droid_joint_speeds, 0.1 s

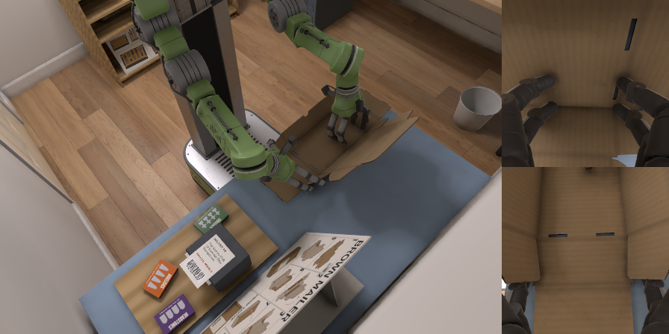R joints 11 -4 62 32 76 -118 31, 526 -131 28, 0 60 -80, 100 1 1, 126, tips 19 -98 129, 18 100 131, -18 76 145, -18 -76 145. L joints -15 -3 43 66 35 -113 -38, 549 81 21, 22 -2 -98, -1 100 -2, 70, tips 18 43 146, 18 -43 146, -18 -43 147, -18 43 147. Torso joints 728. Base. Camera 903 -532 939, -44 29 -85, 67 74 -9

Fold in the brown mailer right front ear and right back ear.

[-0.07, -0.04, 0.08, 0.05, -0.15, -0.02, 0.11, 0.00, 0.000, 0.070, 0.026, 0.000, -0.115, 0.037, 0.000, -0.126, -0.012, 0.000, 0.134, -0.008, 0.00, 0.00, 0.00, 0.00, 0.00, 0.00, 0.00, 0.35, 0.000, 0.000, 0.000, 0.000, 0.000, 0.000, 0.000, 0.000, 0.000, 0.000, 0.000, 0.000, 0.000, 0.000, 0.000, 0.00]
